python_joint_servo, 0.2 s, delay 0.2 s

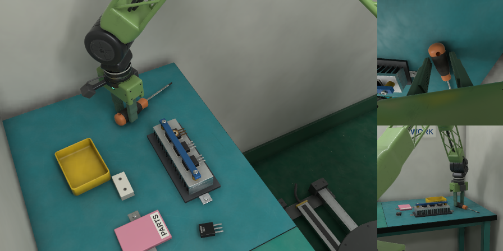R joints 7 48 96 0 36 116, 903 -106 17, 0 0 -100, 84 -54 0, 42. Torso joints 599. Base. Camera 625 533 769, 12 -64 -76, -99 -17 -1
arm.servo_j([0.124, 0.839, 1.680, -0.004, 0.625, 2.024])
arm.gripper.move(0.042)
torso.move(0.599)
base.move(0.000, 0.000, 0.000)

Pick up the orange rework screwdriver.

arm.servo_j([0.124, 0.856, 1.684, -0.003, 0.606, 2.024])
arm.gripper.move(0.002)
